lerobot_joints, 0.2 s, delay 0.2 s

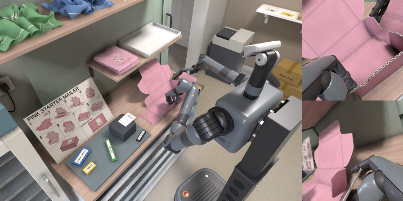R joints 33 35 -11 60 108 -74 -8, 624 -192 906, -36 84 -41, 92 39 -1, 89, tips 17 -4 124, 29 101 125, 6 102 125, -18 102 121. L joints 26 12 -49 108 3 -102 64, 492 -9 895, -17 -2 -99, -98 -13 17, 0, tips 16 -24 123, 23 -38 120, 6 -40 121, -13 -47 121. Torso joints 682. Base. Camera -211 750 1933, 55 -44 -71, -62 -78 0
{"right_j1.pos": 33.1, "right_j2.pos": 35.1, "right_j3.pos": -11.3, "right_j4.pos": 60.1, "right_j5.pos": 107.6, "right_j6.pos": -73.9, "right_j7.pos": -7.5, "right_grip.pos": 93, "right_thumb_x.pos": 17.0, "right_thumb_y.pos": -4.0, "right_thumb_z.pos": 123.7, "right_index_x.pos": 28.6, "right_index_y.pos": 101.4, "right_index_z.pos": 125.0, "right_middle_x.pos": 5.6, "right_middle_y.pos": 101.9, "right_middle_z.pos": 124.6, "right_ring_x.pos": -17.5, "right_ring_y.pos": 102.0, "right_ring_z.pos": 120.6, "left_j1.pos": 25.6, "left_j2.pos": 12.4, "left_j3.pos": -48.7, "left_j4.pos": 108.3, "left_j5.pos": 3.3, "left_j6.pos": -101.9, "left_j7.pos": 64.2, "left_grip.pos": 0, "left_thumb_x.pos": 15.9, "left_thumb_y.pos": -24.3, "left_thumb_z.pos": 122.8, "left_index_x.pos": 22.7, "left_index_y.pos": -37.6, "left_index_z.pos": 119.7, "left_middle_x.pos": 5.6, "left_middle_y.pos": -39.6, "left_middle_z.pos": 120.5, "left_ring_x.pos": -12.6, "left_ring_y.pos": -47.2, "left_ring_z.pos": 121.1, "t1.pos": 681.7, "forward.pos": 0.0, "left.pos": 0.0, "turn_left.pos": 0.0}

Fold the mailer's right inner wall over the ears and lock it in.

{"right_j1.pos": 23.2, "right_j2.pos": 37.9, "right_j3.pos": -9.6, "right_j4.pos": 73.7, "right_j5.pos": 106.9, "right_j6.pos": -66.4, "right_j7.pos": -1.3, "right_grip.pos": 93, "right_thumb_x.pos": 18.0, "right_thumb_y.pos": -3.7, "right_thumb_z.pos": 123.8, "right_index_x.pos": 28.1, "right_index_y.pos": 101.5, "right_index_z.pos": 125.0, "right_middle_x.pos": 5.6, "right_middle_y.pos": 102.1, "right_middle_z.pos": 124.6, "right_ring_x.pos": -17.7, "right_ring_y.pos": 102.6, "right_ring_z.pos": 120.7, "left_j1.pos": 25.6, "left_j2.pos": 14.7, "left_j3.pos": -48.8, "left_j4.pos": 110.0, "left_j5.pos": 6.5, "left_j6.pos": -98.6, "left_j7.pos": 57.9, "left_grip.pos": 0, "left_thumb_x.pos": 17.4, "left_thumb_y.pos": -46.8, "left_thumb_z.pos": 116.5, "left_index_x.pos": 21.7, "left_index_y.pos": -29.5, "left_index_z.pos": 115.5, "left_middle_x.pos": 5.6, "left_middle_y.pos": -39.0, "left_middle_z.pos": 120.3, "left_ring_x.pos": -12.7, "left_ring_y.pos": -47.1, "left_ring_z.pos": 121.1, "t1.pos": 681.6, "forward.pos": 0.0, "left.pos": 0.0, "turn_left.pos": 0.0}
